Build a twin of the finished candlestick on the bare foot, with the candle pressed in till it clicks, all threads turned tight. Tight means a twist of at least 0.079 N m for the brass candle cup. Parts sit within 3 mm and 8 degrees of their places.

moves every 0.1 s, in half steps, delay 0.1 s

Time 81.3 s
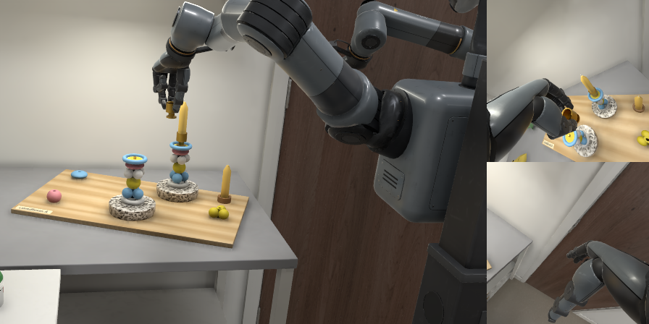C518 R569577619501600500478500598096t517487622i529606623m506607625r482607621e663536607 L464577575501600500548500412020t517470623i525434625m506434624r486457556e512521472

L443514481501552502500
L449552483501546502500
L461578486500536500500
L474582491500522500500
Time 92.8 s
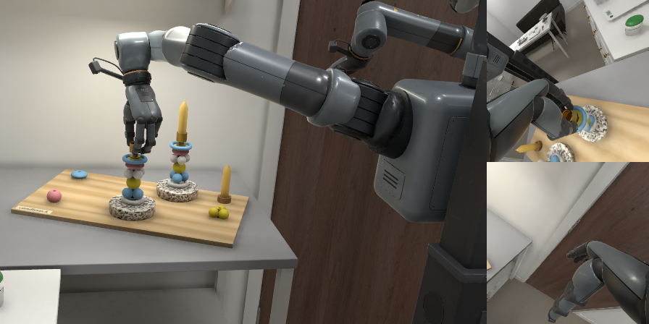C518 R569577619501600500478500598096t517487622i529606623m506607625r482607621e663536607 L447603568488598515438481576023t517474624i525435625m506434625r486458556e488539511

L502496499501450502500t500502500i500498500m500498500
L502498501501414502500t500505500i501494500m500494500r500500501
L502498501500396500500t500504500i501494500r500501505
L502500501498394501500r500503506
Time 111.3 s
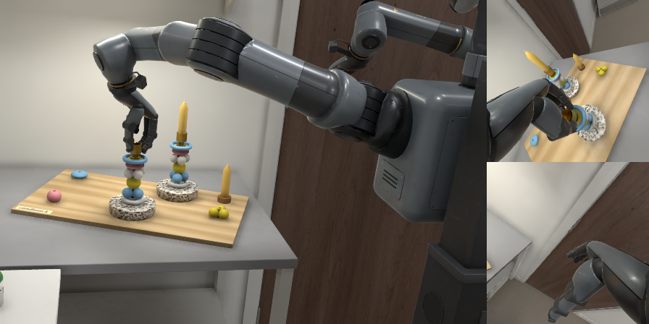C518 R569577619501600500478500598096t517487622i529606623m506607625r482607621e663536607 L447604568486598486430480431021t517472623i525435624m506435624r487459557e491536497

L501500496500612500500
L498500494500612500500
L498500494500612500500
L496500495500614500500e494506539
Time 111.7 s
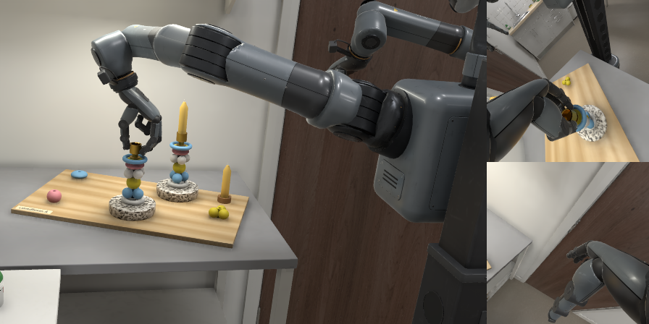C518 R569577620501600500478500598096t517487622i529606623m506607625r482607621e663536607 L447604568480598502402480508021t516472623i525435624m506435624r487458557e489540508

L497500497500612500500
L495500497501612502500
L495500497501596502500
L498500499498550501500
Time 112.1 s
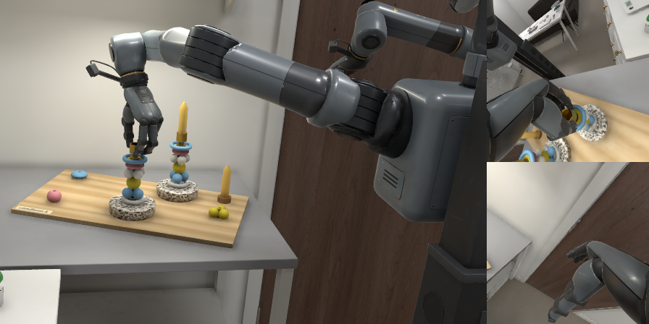C518 R569577620501600500478500598096t517487622i529606623m506607625r482607621e663535607 L447604568487598515433480572021t516472623i525435624m506435624r487458557e488540511

L499500498498514501500
hold
hold
L499500498501498502500t501495499i500502499m500503499
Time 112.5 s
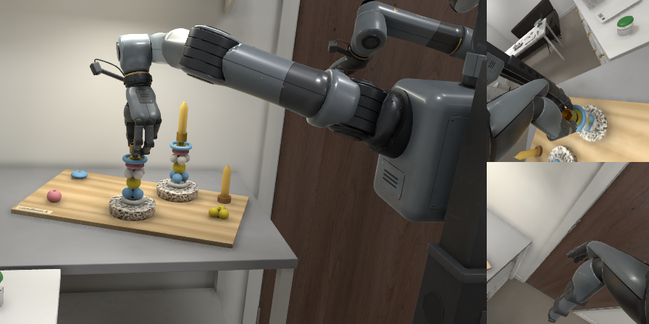C518 R569577620501600500478500598096t517487622i529606623m506607625r482607621e663535607 L447604568489598516444481581021t516472623i525435624m506435624r487458557e488540511

L500500500501496502500t500499500i500501500m500501500
L500496500500492500500t500501500i500499500m500499500
L501494502500480500500t500501500i500498500m500498500
L502496501500446500500t500502500i500497500m500498500
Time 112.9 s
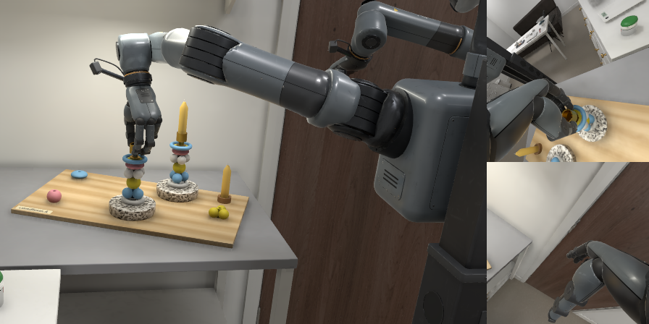C518 R569577619501600500478500598096t517487622i529606623m506607625r482607621e663535607 L447604568487598515437481576024t516474623i525433624m506433625r487458557e488540511

L504498501501412502500t500502500i500497500m500498500
L503498503501396502500t500505500i500495500m500494500r500501503
L502498501500392500500t501504500r500501505
L502500501500392500500i500497500r500502506
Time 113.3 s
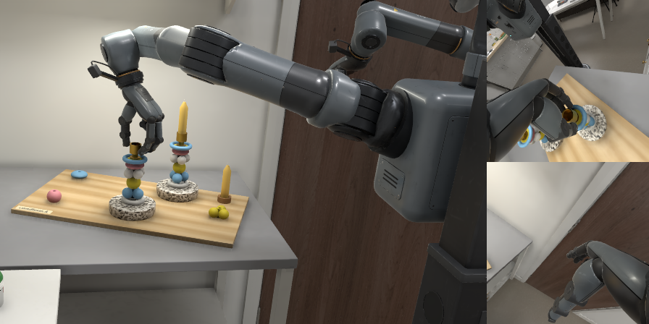C518 R569577619501600500478500598096t517487622i529606623m506607625r482607621e663535607 L447603568480598502403480513033t516478623i526429624m506428625r487459559e488540509

L502498501500394500500r500501506
L503498503500394500500r500500505
L501498504500392500500r500500503
L501498504501394502500r500500502
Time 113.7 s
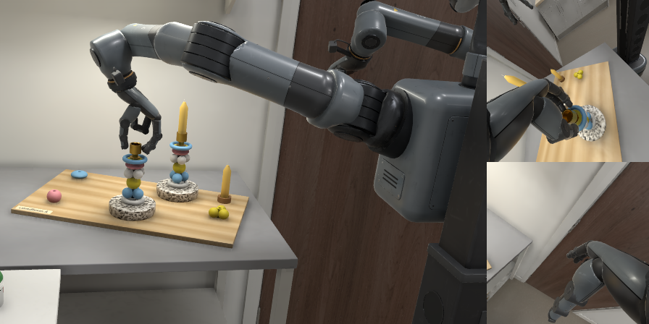C518 R569577619501600500478500598096t517487622i529606623m506607625r482607621e663535607 L447603568485598486425480437035t517479623i526427624m506427625r487460566e491536499

L501500502501394502500e522488438
L499500502501392502500
L499500502501394502500
L498500501501398502500
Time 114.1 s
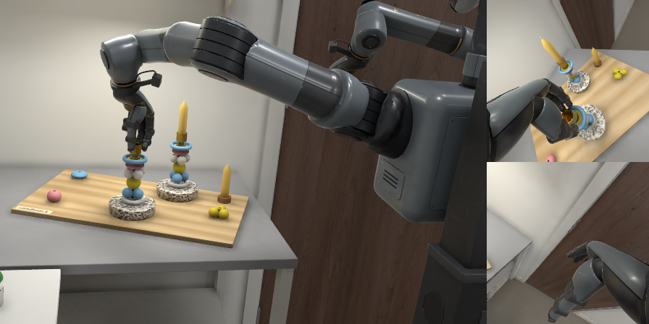C518 R569577619501600500478500598096t517487622i529606623m506607625r482607621e663536607 L447603569499598479494479402036t517479623i526427624m506427625r487460567e496533487

L501500502501400502500
L501500502499402502500
L498500501499404502500
L498500501501402502500
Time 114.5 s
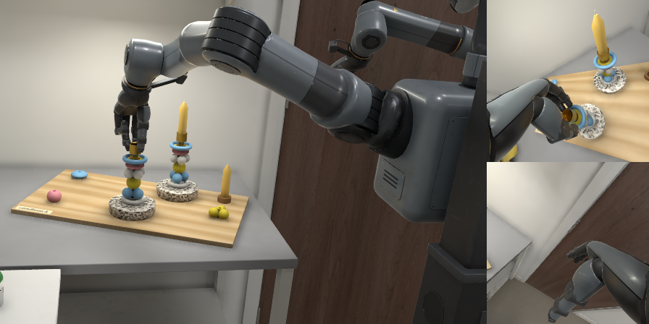C518 R569577619501600500478500598096t517487622i529606623m506607625r482607621e663536607 L447603569513598484563479425036t517479623i526427624m506427625r487460567e500529483

L500500500501396502500
L498500501499392502500
L498500501499392502500
L498500499499392502500
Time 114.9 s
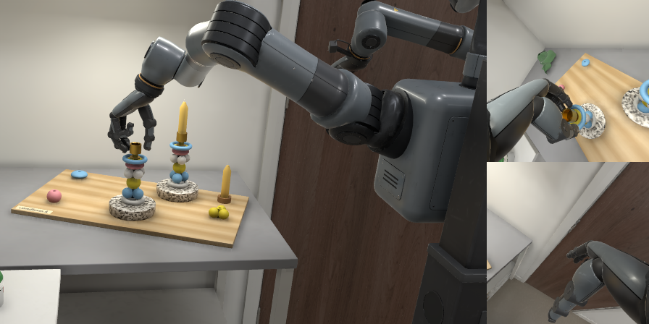C518 R569577619501600500478500598096t517487622i529606623m506607625r482607621e663535607 L447603569520598499598480494036t517479623i526427624m506427625r487460567e498528487

L499502498498392501500
L501500498498394501500
L501500498496394501500
L502500499496420501500
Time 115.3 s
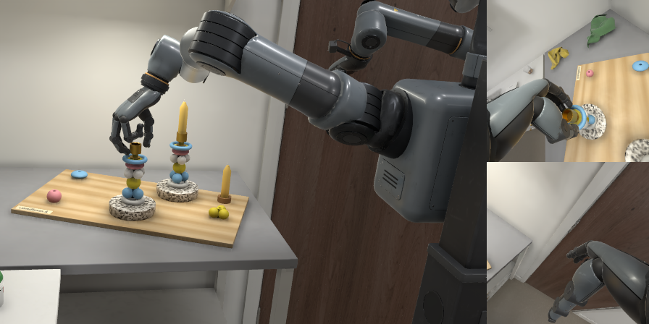C518 R569577619501600500478500598096t517487622i529606623m506607625r482607621e663535607 L447603569514598514572480567036t517479623i526427624m506427625r487460567e492534496

L502502499498464499500
L502500499
hold
hold
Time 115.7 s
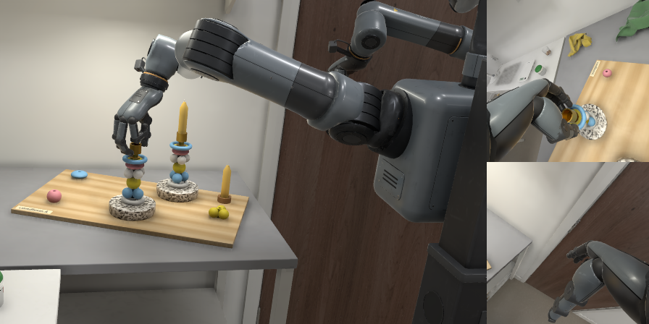C518 R569577619501600500478500598096t517487622i529606623m506607625r482607621e663536607 L447603569512598516560480578036t517479623i526427624m506427625r487460567e491536499

hold
L500500500500502500500t500498501i500502501m500504500
L500500500t500496501i500504501m500505500
L500500500500506500500t500496500i500505500m500505500
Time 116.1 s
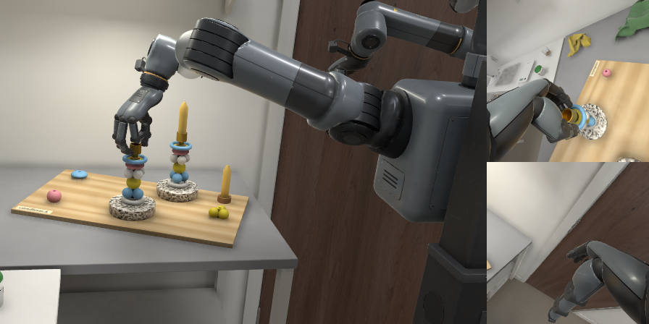C518 R569577620501600500478500598096t517487622i529606623m506607625r482607621e663536607 L447603569512598515560480577034t517478624i526428625m506429625r487460567e491536499

L500500500500512500500t500495500i499507500m500505500
L500500500500528500500t500495500m500505500
L501502502502548499500i500504500
L501504504502576499500t500499499i500503499m500501499
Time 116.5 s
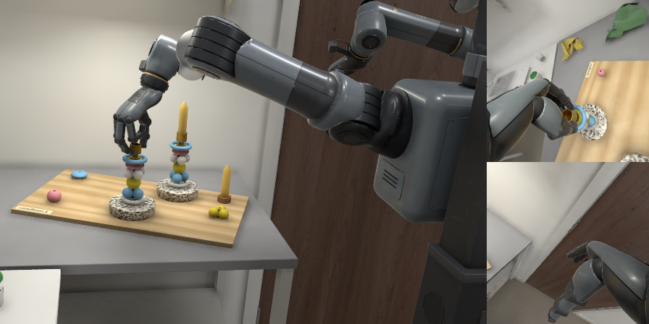C518 R569577619501600500478500598096t517487622i529606623m506607625r482607621e663536607 L447603569515598512576480562023t517473624i525434625m506434625r487460567e492534496

L503504503502600499500t500495498i500504498m500503498r500500498e523478456
L503504503501610498500t501490497i500506498m500504498r500500497
L505504503503612497500
L505504503503612497500r500500497
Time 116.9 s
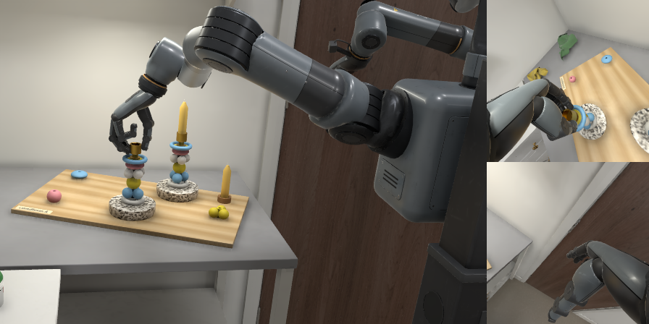C518 R569577619501600500478500598096t517487622i529606623m506607625r482607621e663535607 L447604569520598497597480487021t517472623i525435625m506435624r487460564e498529486

L505502503502606499500r500500497
L504502501502602499500t501492498
L506502500501600498500r500500497
L504502499501598498500
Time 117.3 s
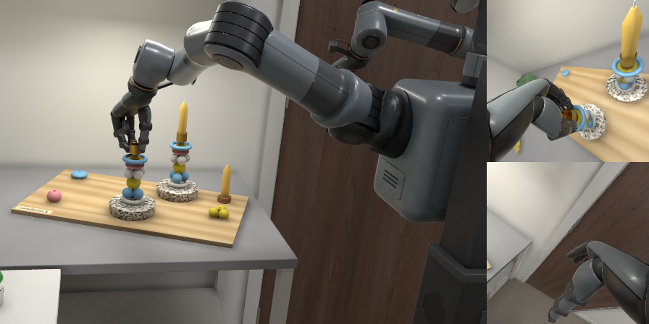C518 R569577619501600500478500598096t517487622i529606623m506607625r482607621e663535607 L447604569511598484559480422021t517472623i525435625m506434624r487460561e500528483

L504502499501598498500
L504502499501602498500r500499498
L504502499501606498500
L503500497501608498500
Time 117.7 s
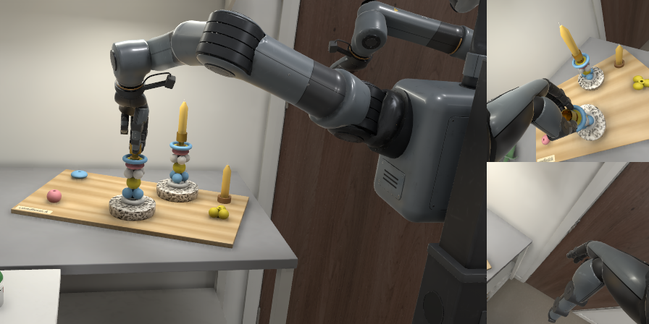C518 R569577619501600500478500598096t517487622i529606623m506607625r482607621e663535607 L447604569498598480488480403021t517473623i525436624m506435624r487459558e496533488

L503500497500610500500r500499498
L501500498500612500500
L501500496500612500500
L501500496500614500500
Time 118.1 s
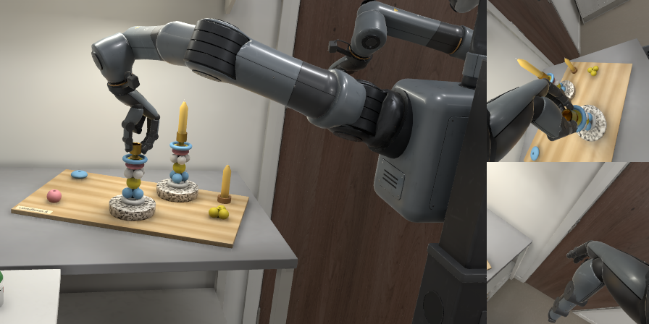C518 R569577619501600500478500598096t517487622i529606623m506607625r482607621e663535607 L448604568483598489419480444021t517473623i525436624m506435624r487458556e491537499

L499500496500614500500
L497500497500612500500
L497500497500614500500
L498500499498612501500e499502532
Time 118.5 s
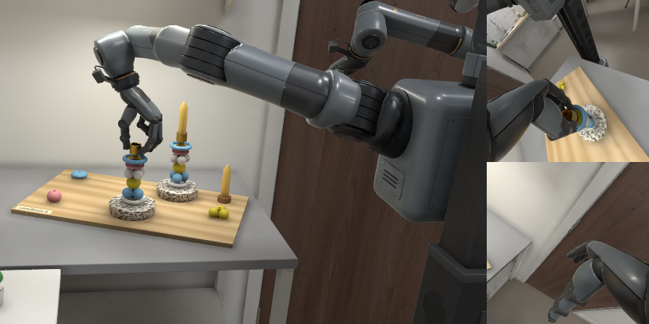C518 R569577619501600500478500598096t517487622i529606623m506607625r482607621e663535607 L447604568481598506405480526021t517473623i525436625m506435624r487458556e488540509

L496502499499612502500
L496500501501598502500
L498500501500556500500
L498500501499518502500
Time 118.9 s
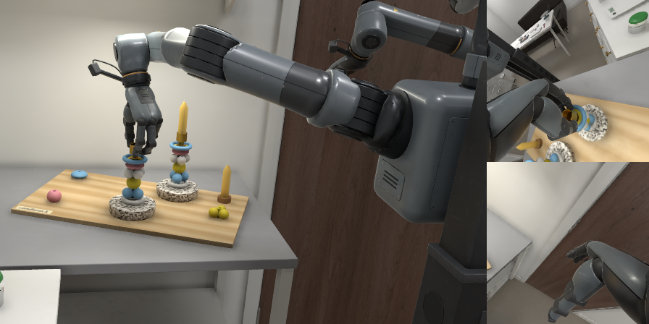C518 R569577619501600500478500598096t517487622i529606623m506607625r482607621e663536607 L447604568489598516440480578021t518473623i525435625m506435624r487458556e488540511

hold
L500500500
Lt500494499i500503499m500502500r500499500
L500500500500498500500t500499500i500501500m500501500r500499500
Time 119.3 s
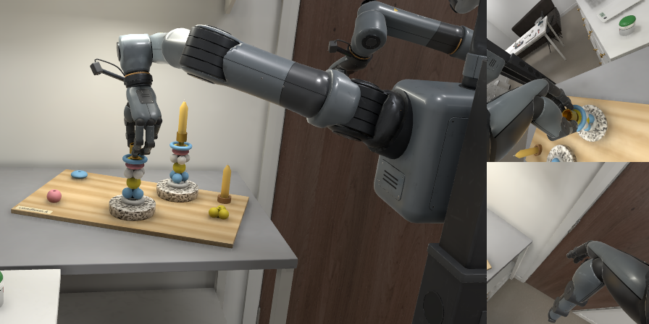C518 R569577619501600500478500598096t517487622i529606623m506607625r482607621e663536607 L447604568488598516443480580021t518473623i525435625m506435624r486458556e488540511

L500500500500496500500t500501500i500499500m500499500r500501500
L500498500500492500500t500501500i500499500m500499500r500501500
L500496500500474500500t500502500i500498500m500498500
L502496499501438502500t500502500i500497500m500497500
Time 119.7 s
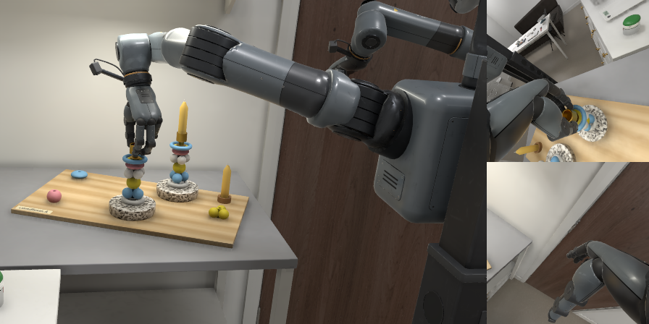C518 R569577619501600500478500598096t517487622i529606623m506607625r482607621e663536607 L447604568488598515438481576024t517474623i525434625m506434624r487458556e488540511

L502498501501406502500t500505500i501493500m500494500r500501503
L502498501500394500500t500504500r500501505
L502498501498392501500i500496500r500502506
L502498501498392501500i500499500r500501506
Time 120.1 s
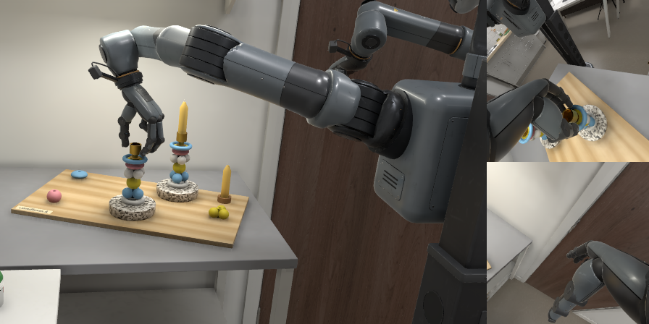C518 R569577619501600500478500598096t517487622i529606623m506607625r482607621e663536607 L447604568480598501402480508035t517479623i526427625m506428624r487460561e489540508

L501498502500392500500r500500505
L501500502500394500500
L501500502501392502500r500500502
L501500502501394502500r500500501
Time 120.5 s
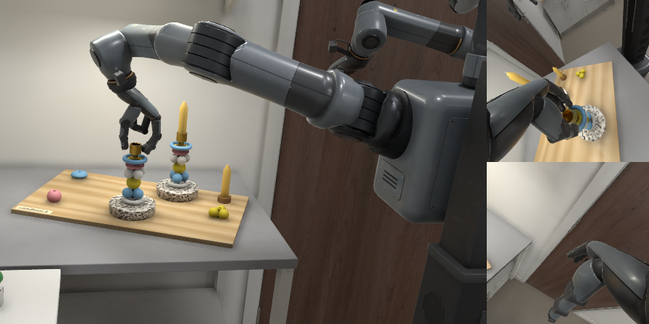C518 R569577619501600500478500598096t517487622i529606623m506607625r482607621e663536607 L447604568485598485428479433036t517479623i526427625m506427624r487460566e491537498

L501498502501394502500
L498500501501394502500e525484443
L498500501501392502500
L499500502501396502500
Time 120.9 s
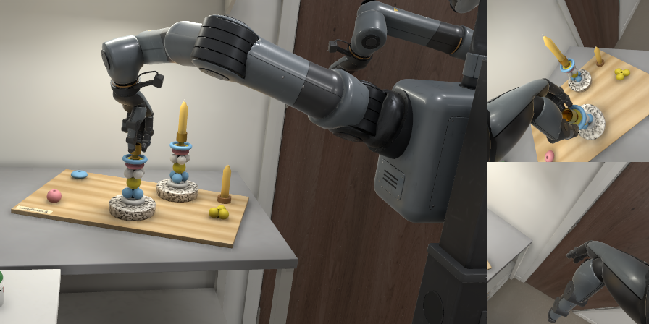C518 R569577619501600500478500598096t517487622i529606623m506607625r482607621e663536607 L447603568498598479490479403036t517479623i526427625m506427624r487460566e495534489

L498500501499402502500
L498500501499402502500
L500500500501402502500
L500500500501398502500
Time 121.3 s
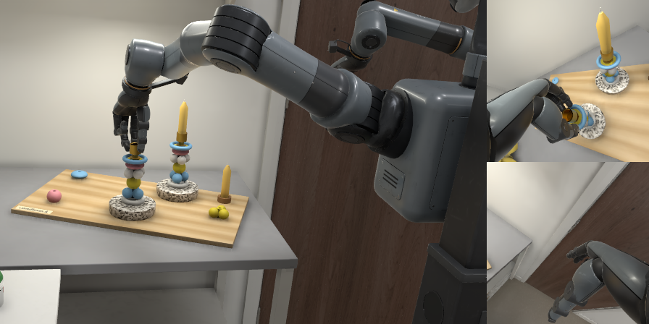C518 R569577619501600500478500598096t517487622i529606623m506607625r482607621e663535607 L447603569513598484560479423036t517479623i526427625m506427624r487460566e499529483

L498500501499394502500
L498500499499394502500
L498502499499392502500
L498500499497392503500
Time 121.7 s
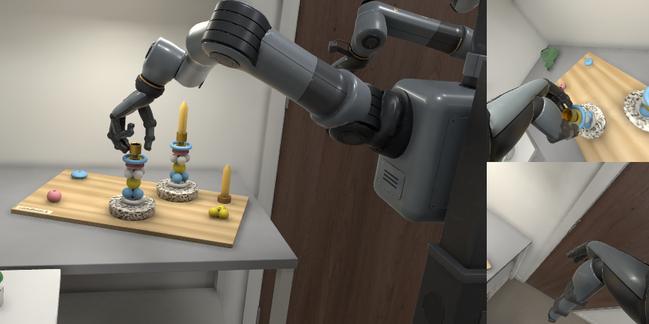C518 R569577619501600500478500598096t517487622i529606623m506607625r482607621e663535607 L447603569520598498597480489036t517479623i526427625m506427624r487460566e499528486

L499500498496392501500
L501500498498394501500
L501500498498396501500
L501500498498428501500
